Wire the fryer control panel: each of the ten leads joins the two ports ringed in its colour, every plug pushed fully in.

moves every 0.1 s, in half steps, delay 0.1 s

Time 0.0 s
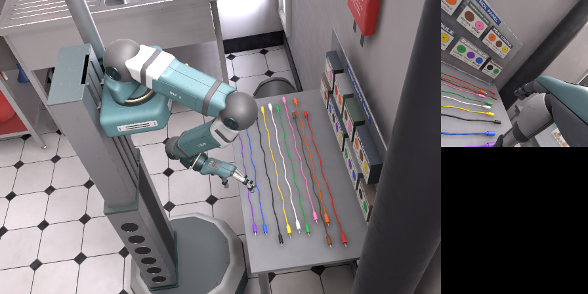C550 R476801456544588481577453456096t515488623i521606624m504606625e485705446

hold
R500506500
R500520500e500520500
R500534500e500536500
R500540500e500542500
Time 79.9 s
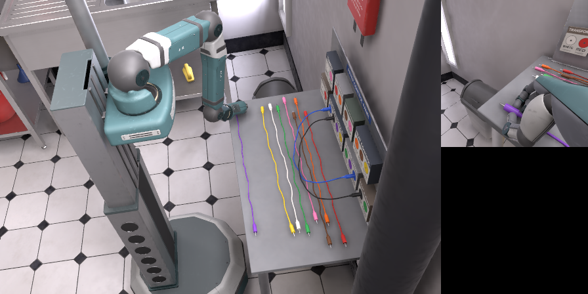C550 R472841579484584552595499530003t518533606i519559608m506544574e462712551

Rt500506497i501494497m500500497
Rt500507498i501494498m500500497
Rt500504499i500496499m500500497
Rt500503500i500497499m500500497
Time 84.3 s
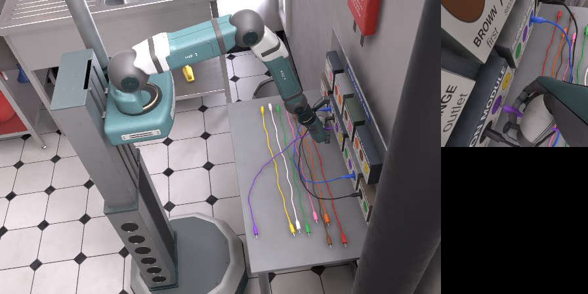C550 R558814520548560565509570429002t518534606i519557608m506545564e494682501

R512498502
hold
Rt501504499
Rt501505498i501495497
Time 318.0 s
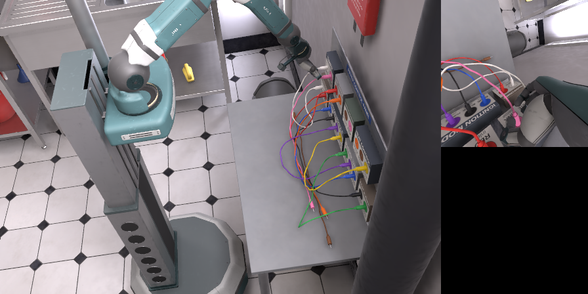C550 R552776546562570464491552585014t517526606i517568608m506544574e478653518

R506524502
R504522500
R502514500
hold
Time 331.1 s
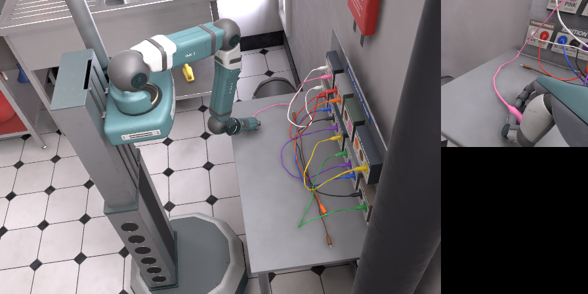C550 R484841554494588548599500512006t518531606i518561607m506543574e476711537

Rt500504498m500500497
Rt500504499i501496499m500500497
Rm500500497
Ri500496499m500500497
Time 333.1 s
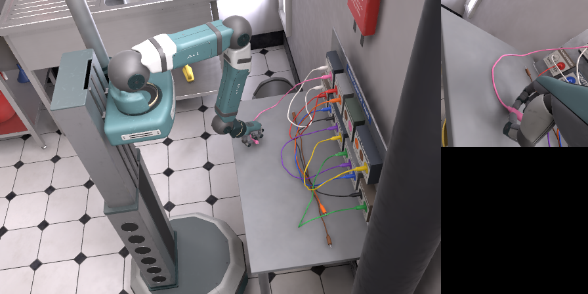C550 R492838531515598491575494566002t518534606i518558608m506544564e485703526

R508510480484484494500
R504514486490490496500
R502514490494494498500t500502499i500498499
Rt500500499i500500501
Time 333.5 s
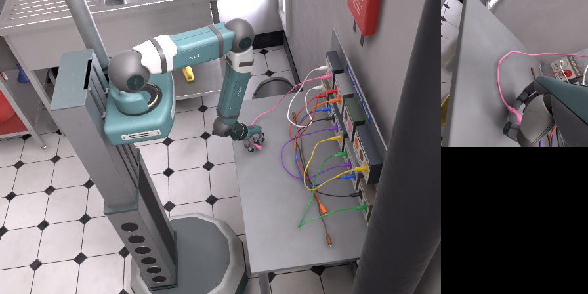C550 R493840526523595481566500575002t518534606i518558608m506544564e487704523

Rt500498500i500502500
R500502500500500500500t500495501i500504500
Rt500495502i499504500
Rt500497500
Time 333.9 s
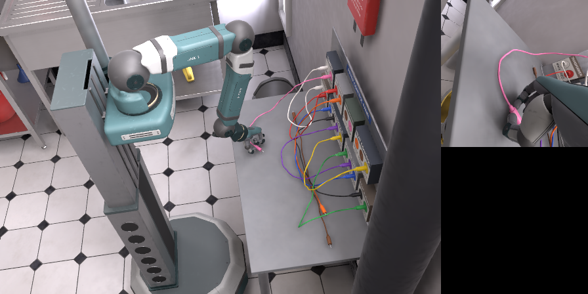C550 R493841525523595480565500576005t518532606i518559607m506545564e487705523

Rt500500499i499503501
hold
Rt500505500i500496500m500499510
hold
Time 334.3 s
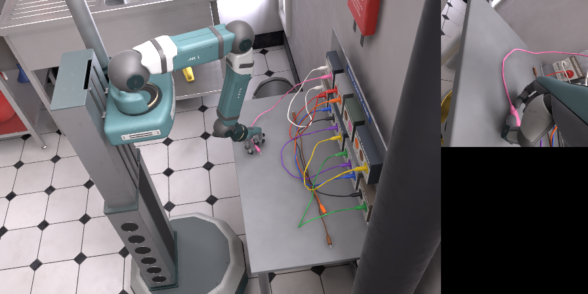C550 R493841525523595480565500576008t518530606i518562607m506544565e487705523

hold
Rt500499500i500499500
Rt500502498i500497498m500500499
Rt501505497i501495497m500500497
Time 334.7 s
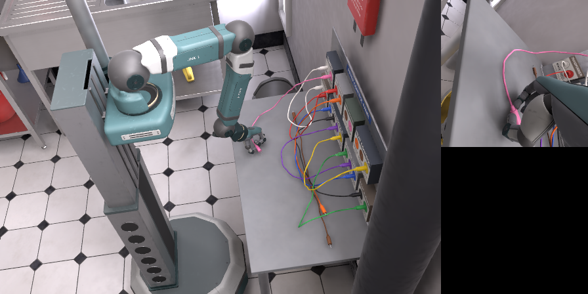C550 R493841525523595480565500576004t518532606i518559607m506543574e487705523

Rt501504498i501496498m500500497
Rt500503499i500498500m500500497
Rm500500497
Rm500500497
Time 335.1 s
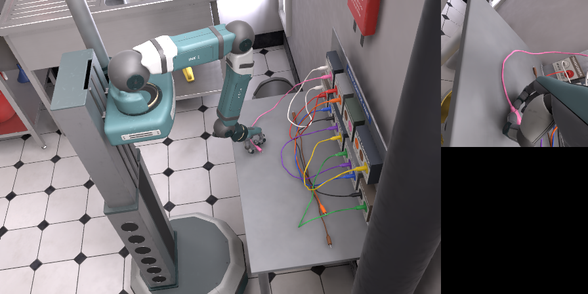C550 R493841525523595480565500576002t518534605i519558606m506543571e487705523

Rt500502499m500500497
Rt500501500i500499500m500500499
Rt500499500i500499500m500500502
Rt500497500i500502500
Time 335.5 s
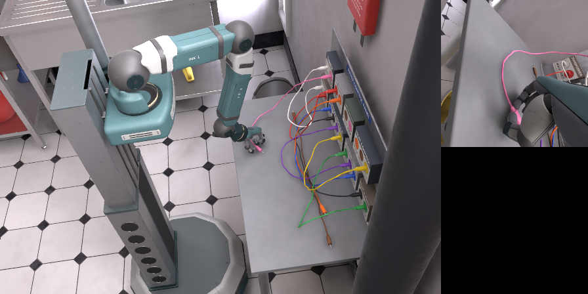C550 R493841525523595480565500576002t518534606i518558607m506543567e487705523

Rt500496501i500504500
hold
Rt500499500
Rt500500499i499501500
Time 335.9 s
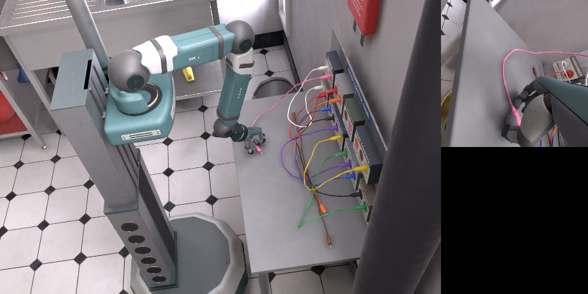C550 R493841525523595480565500576007t518531606i518561607m506543569e487705523

hold
R502500498
R502498496
R504498494500502500500
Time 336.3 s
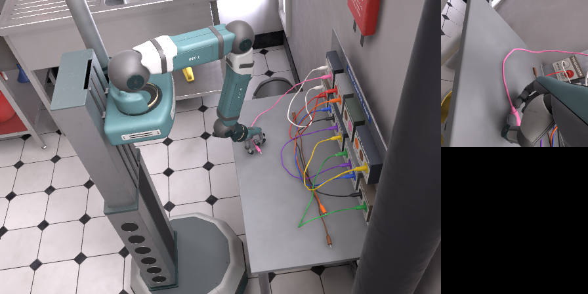C550 R494841525523595480565500576007t518531606i518562607m506543570e487705523

R504500494i500501500m500500502
Rt500499501
Ri500501501m500500502
Rt500504501i501496501m500500503
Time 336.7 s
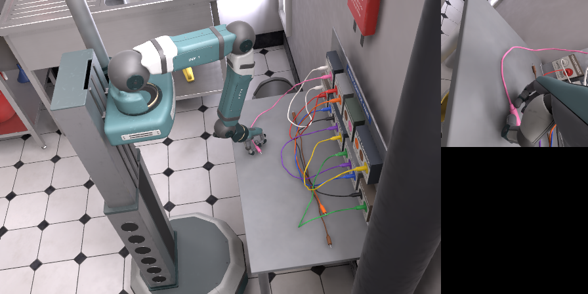C550 R494841524523595479566500575008t518530606i518563607m506543571e487705522

hold
Rt500504500i500495500
Rt500499499i500500499
Rt500502498i500497498m500500499
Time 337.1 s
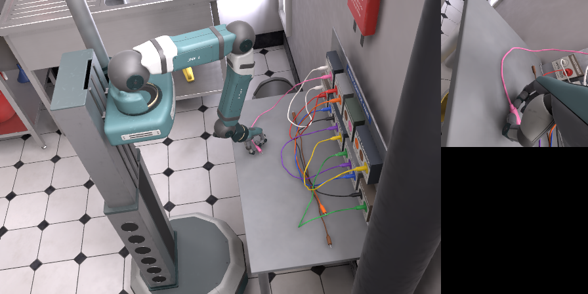C550 R494841524523595479566500575003t518533607i518559608m506543574e487704522

Rt501505497i501495497m500500497
Rt501507497i501494497
Rm500500497
Ri500495499m500500497
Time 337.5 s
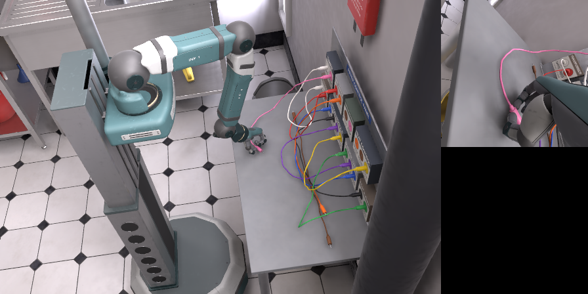C550 R494841524523595479566500575001t518534606i519558606m506543571e487705522

Rt500503499i500497500m500500497
Rt500502499i500498500m500500497
R500496500m500500497
R500472502500498500500m500500497
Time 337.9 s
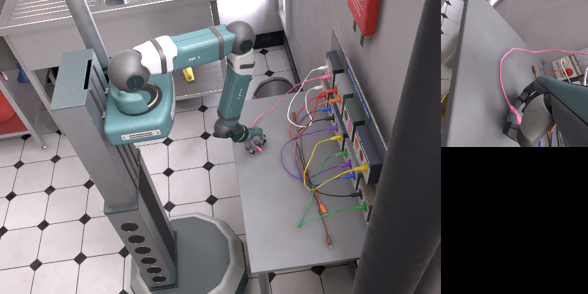C550 R494841524523595479566500575002t518534606i518558607m507543568e487704522

R500444502496496500500m500501498
R512426492490492502500t500503499i501496499
R530418478482490502500t500504499
R548416466476486504500t500505498i501495498m500501499
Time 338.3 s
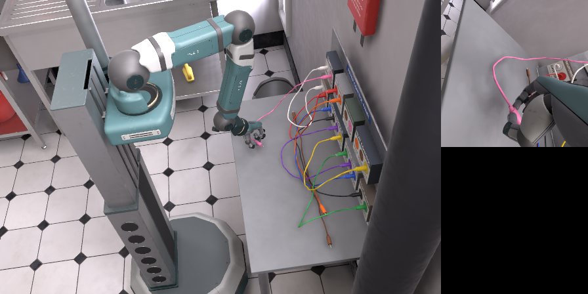C550 R495830524524594477563503577002t518534606i518558608m507544565e488693522

R560416458472484506500t501506497
R564416454472482508500t501507497i501495497
R566418454472480508500i501494497m500500499
R570420454474480510500t501508496i501493496
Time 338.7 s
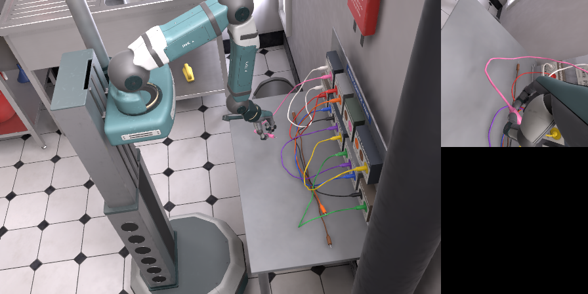C550 R507812515524589462553521582002t517534606i519557608m507545564e488669512

R572422452476478512500
R574424450476476512500
R576426450478474512500
R578430450480472514500
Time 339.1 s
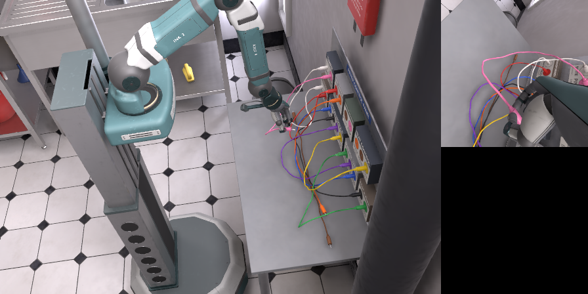C550 R522794505525583450536540584002t517534606i518557607m507545563e483652502

R580432450480472516500
R582436450482470516500
R582442452484470516500
R582460456488472516500
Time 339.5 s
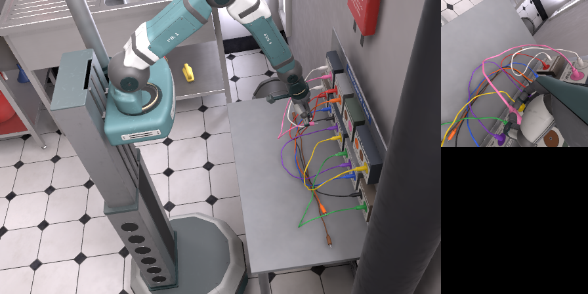C550 R540779495528578443512555582002t517534606i518557607m507545563e480646494

R578484464490478512500
R562512480494486508500
R542530492
R520524498500498500500
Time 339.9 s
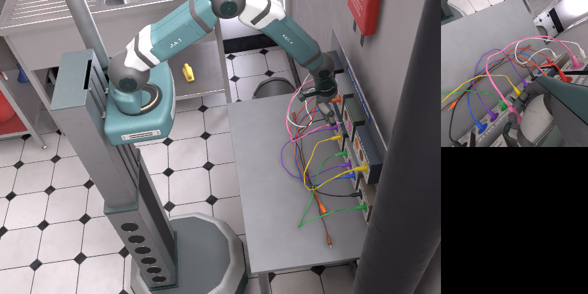C550 R556775487530577443493561579002t517534606i518557607m507545563e485653490

hold
Rt501506498i501495498
Rt501504499i501497499
hold
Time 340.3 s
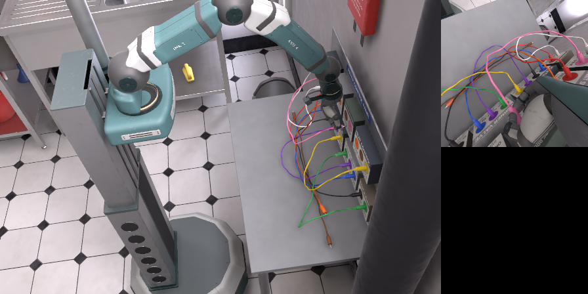C550 R559778487530576443492562578002t517534606i518557608m507545563e487656490

Rt501504498m500500501
R502500500500498502500
R504502500498496506500
R508504500498494510500
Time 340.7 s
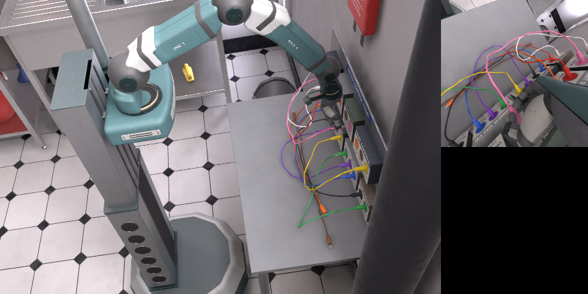C550 R559778487530577443491562578002t518534607i519557608m507545564e488657490

R512504502498494510500
R510502502498496508500
R510500500
R508500500
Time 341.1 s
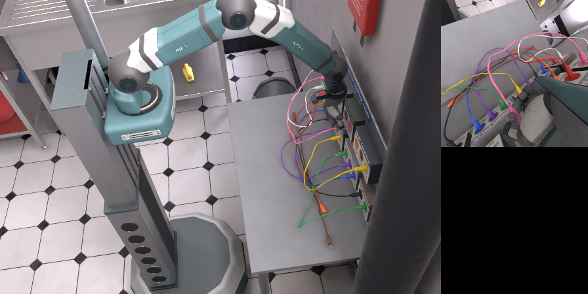C550 R561779488527578443484562577002t518534607i519557608m507545564e489661491

R506500500
R506500502500496496500
R506500500500490490500
R504498500500490488500i500496498
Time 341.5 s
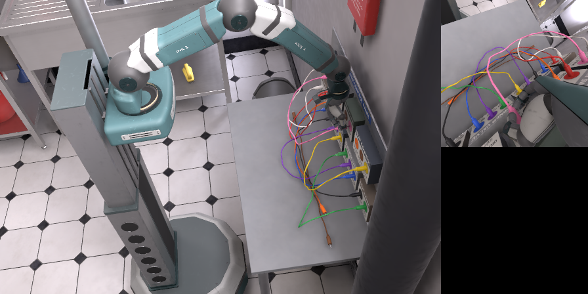C550 R562779488530577444484562577002t519534607i519557608m507545564e489661491

Rt500505498i500495498
Rt500506497i501495497m500500499
Rt500507497i501494497
Rt500508496i501493496
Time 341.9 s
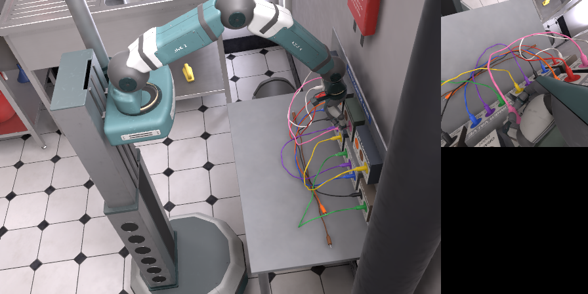C550 R563779488535576445484563576002t519534607i519557608m507545563e489660491

hold
R506498500500498500500t501515492i503487492m500500501
R510498500500496502500t502524484i505479485
R514496500498496504500t503527480i506476481
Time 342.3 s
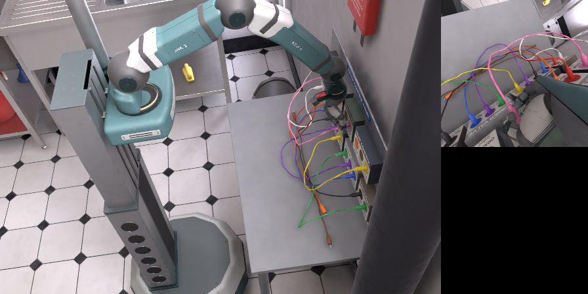C550 R563779488535576445483563576001t519535607i518557608m507545563e489660491

R518496498498496504500
R520496498498496502500t501526481i506475481m500500499
R516496500500496502500t501525482
R518494500500496500500
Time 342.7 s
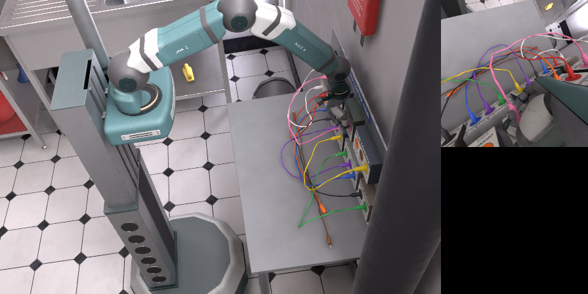C550 R565779487534577445478563574000t521537606i518558608m507545563e490663490

R522494502500498500500
R524494502500498500500
hold
hold
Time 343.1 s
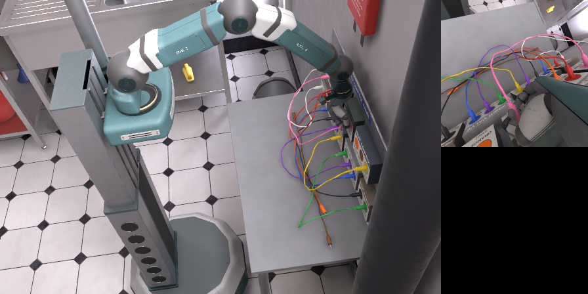C550 R566778487534577446476563574000t523538606i518558608m507545563e490664490

hold
hold
R508498500t499514491i503484490
R506498500t500501499i500498499
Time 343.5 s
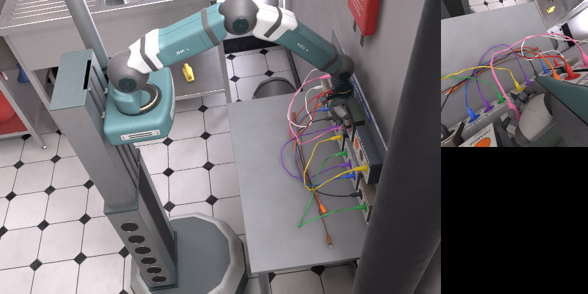C550 R566778487535577446475563574000t523538606i518558608m507545563e491664491

R504500500500500500500t500498500i500502500
R500502500t500496500i499504500
Rt498494500i499506499m500499502
R496498502t496493500m500499506
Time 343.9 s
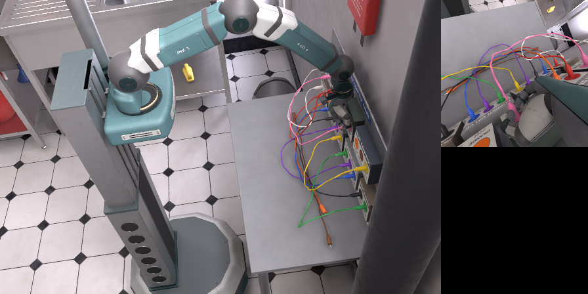C550 R566779488535577446475563574005t523533606i518562608m507545563e490664491

R476480512500498500500t496496501i500502500m500498507
R456462514t497499501m500499507
R452450482502510496500i500499500m500500505
R460448438502526494500
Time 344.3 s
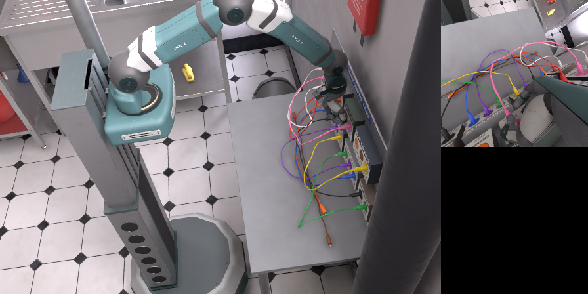C550 R560773489535576446476563574009t519530607i518565608m507543571e487657491

R473454404504540492500t499500500m500501502
R483464388506548490500
R487474382506552488500
R487482382506552488500
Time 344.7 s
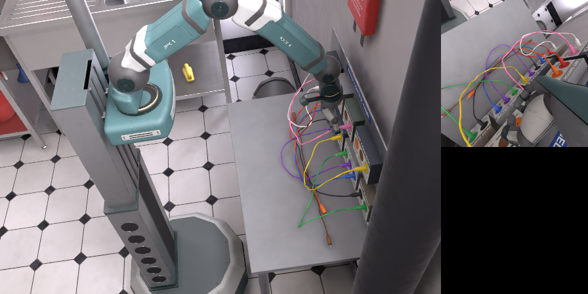C550 R554764468523576439505561579009t518530607i518564608m507544574e481646482

R485492386506552486500
R487502390506554484500
R487516396506554484500
R489528404508552484500
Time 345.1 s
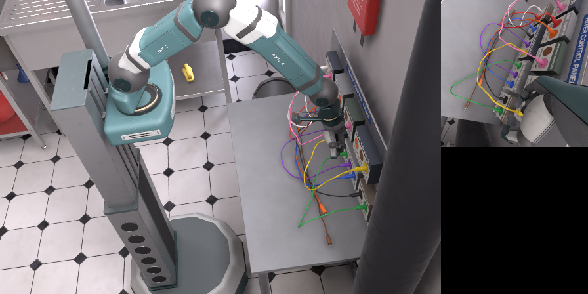C550 R551763444506578437542555572009t518530607i518564608m507544574e478643470

R490542414508550482500
R490556420508550480500
R490570430508550478500
R492584438510550476500
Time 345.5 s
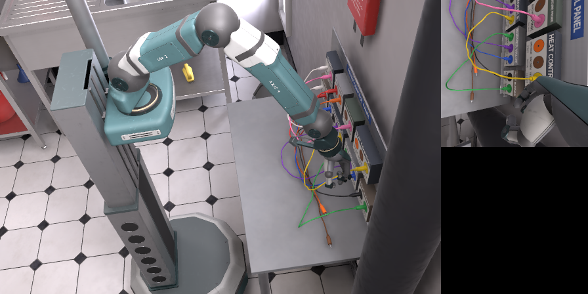C550 R548776424492582444577541549009t518530607i518564608m507544574e480651457

R492598450510548474500
R494610460512546474500
R494618472512542474500
R496622480512538474500
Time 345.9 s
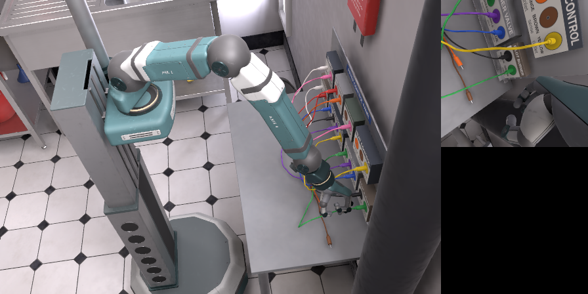C550 R546796416490588454594524524009t518530607i518564608m507544574e483664451

R498624490512534474500
R498622498510530476500
R498604502508522480500
R498580504506516484500
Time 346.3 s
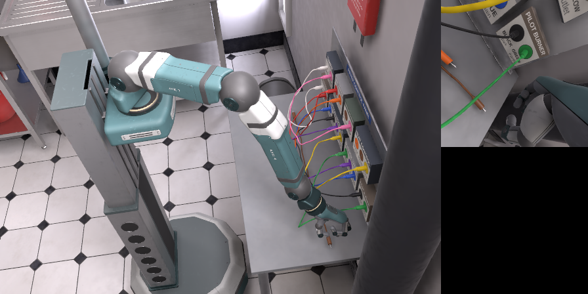C550 R546825414496593465600504499009t518530607i518564608m507544574e487692445

R500544504504508490500
R500516504
hold
R500500502500500500500
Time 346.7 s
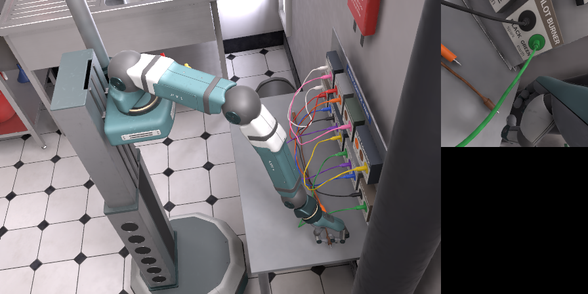C550 R546831414499594466600500495009t518530607i518564608m507544574e487699445

hold
R500500504
R500510518500498500500
R500522532502496500500
R498528534502496500500
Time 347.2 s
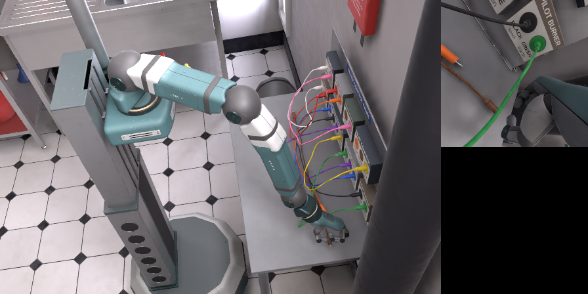C550 R546831416499594467600499495009t518530607i518564608m507544574e488699446

R498528528500496500500
R500526516
R500524506
R500520502
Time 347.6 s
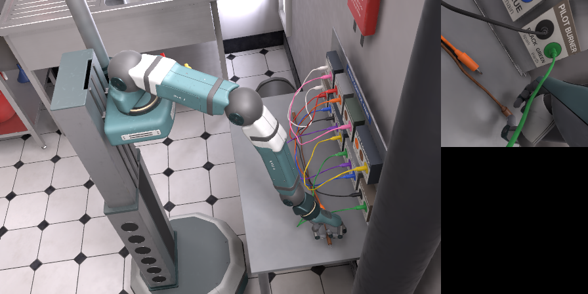C550 R546837422500594467600500498009t518530607i518564608m507544574e488704449

R500518502
R500512502
R500504500500500500500
hold
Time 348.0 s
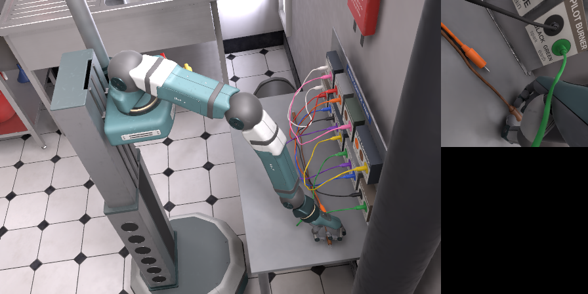C550 R546841422500595467600499498009t518530607i518564608m507544574e488708449

Rt500505500i500495500
hold
hold
Ri500495501
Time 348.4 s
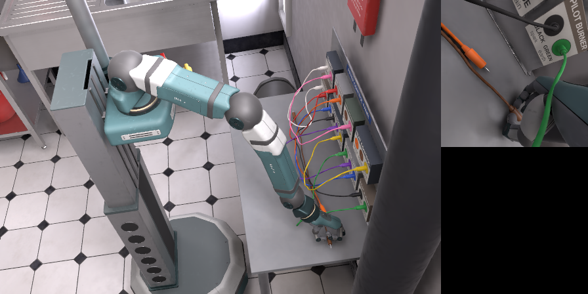C550 R546841422500595467600499498003t517534607i518560607m507544574e488708449

Rt500498499i500499500
Rt501501498i501497498m500500498
Rt501505496i501495496m500500497
Rt501506497i501495497m500500497
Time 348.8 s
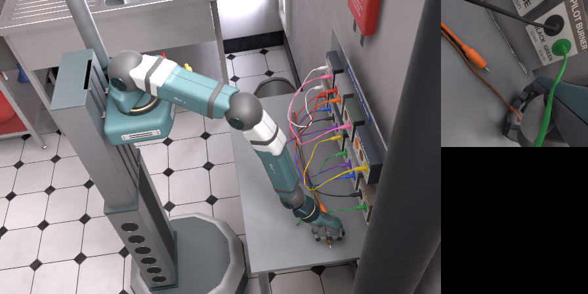C550 R546841422500595467600499498003t518533606i519558607m507544573e488708449

R500500500t500506498i501495498m500500497
Rt500502500i501497499m500500497
Ri500497500m500500497
Rm500500497
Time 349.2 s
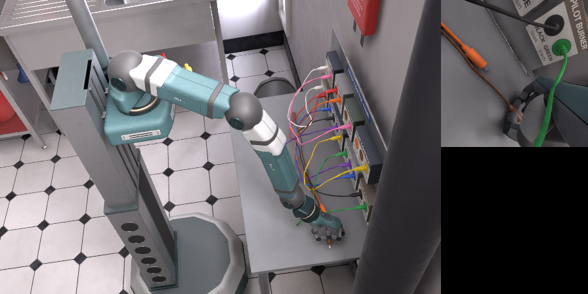C550 R546841422500595467600499498002t518534605i519558607m507544569e488708449

Ri500497499m500500497
R500496500t500503499i501496498m500500497
R496472504500498502500t500504498i501495497m500500497
R488442508498496504500t500502499i501497498m500501498
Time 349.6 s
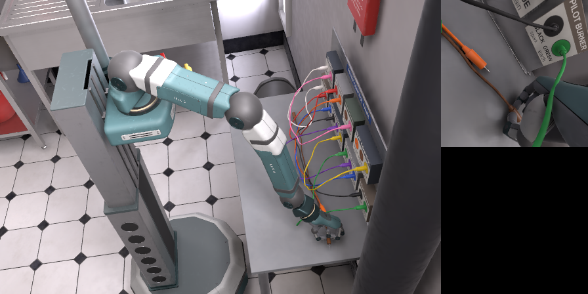C550 R545839422499595467600500499002t518534606i519558607m507544565e488705449

R468426508494490508500
R444424504490482516500
R428422500486476522500t500503499i501496498
R422420500484470526500t500505498i501494498
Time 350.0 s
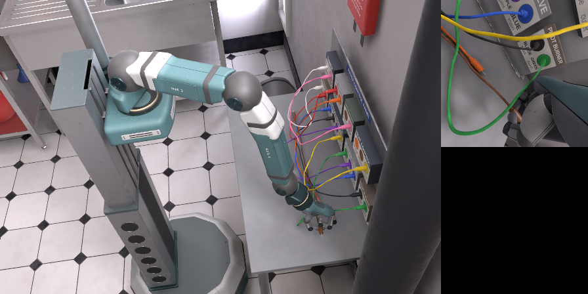C550 R537824424495592462599508508002t518534606i519558607m507545563e489690449

R436420508482464528500t500506498
R456420518484458528500t500506497i500493497m500500499
R478424524486454528500t501507497i501493496
R496428530486454526500t500507497
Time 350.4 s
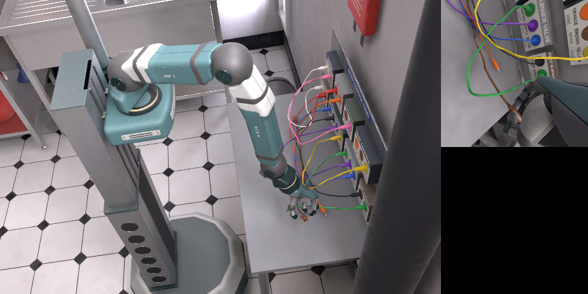C550 R525807426491585448590529533001t518535606i518557608m507545563e485669450

R514434534488452522500t500508497i501492496
R526436538488452522500i501492496
R538438542490450522500
R546440546490450520500t500506497
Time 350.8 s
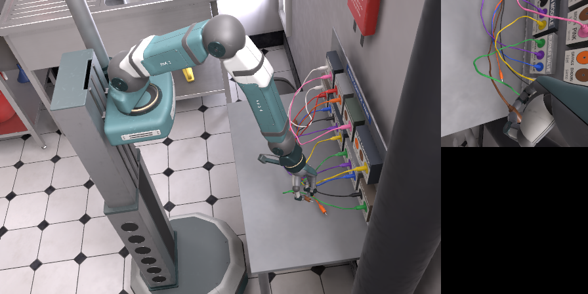C550 R530790435500578438563549561001t518535606i518557608m507545563e481653460

R550442548492452518500t501507496
R554442550492452518500
R556442550492450516500
R558444550492450516500
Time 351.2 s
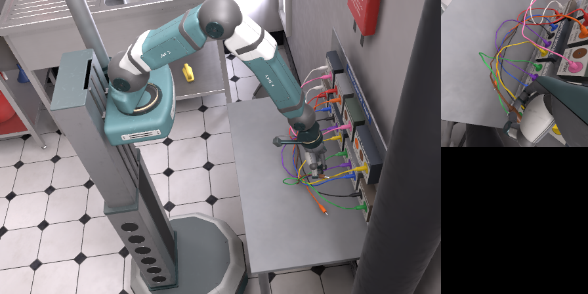C550 R540779444512575435534558574001t518535606i518557608m507545563e480648466

R562450552492450516500
R562462548494452514500
R558496536496466510500
R552528524498480506500
